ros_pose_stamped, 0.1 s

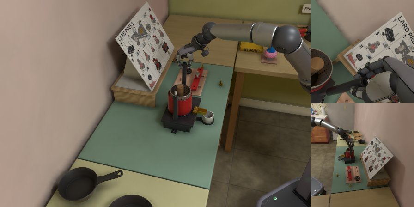R 431 -545 229, -1 -4 -100, 71 -71 2, 12, tips 13 26 104, 20 50 105, 6 51 106, -8 36 47. Base. Camera 1021 376 943, -33 -69 -65, -88 46 -5
pose: {position: {x: 0.4309, y: -0.5455, z: 0.2289}, orientation: {x: 0.924, y: 0.382, z: -0.010, w: 0.016}}
gripper: {position: 0.0118}
thumb: {thumb_x: 0.0129, thumb_y: 0.0261, thumb_z: 0.1045}
index: {index_x: 0.0205, index_y: 0.0500, index_z: 0.1052}
middle: {middle_x: 0.0056, middle_y: 0.0509, middle_z: 0.1057}
ring: {ring_x: -0.0084, ring_y: 0.0360, ring_z: 0.0470}
base: {forward: 0.0000, left: 0.0000, turn_left: 0.000}

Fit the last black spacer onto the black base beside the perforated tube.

pose: {position: {x: 0.4305, y: -0.5448, z: 0.1798}, orientation: {x: 0.924, y: 0.382, z: -0.010, w: 0.016}}
gripper: {position: 0.0000}
thumb: {thumb_x: 0.0134, thumb_y: 0.0392, thumb_z: 0.1004}
index: {index_x: 0.0191, index_y: 0.0440, index_z: 0.1031}
middle: {middle_x: 0.0049, middle_y: 0.0435, middle_z: 0.1026}
ring: {ring_x: -0.0084, ring_y: 0.0356, ring_z: 0.0474}
base: {forward: 0.0002, left: 0.0001, turn_left: 0.000}
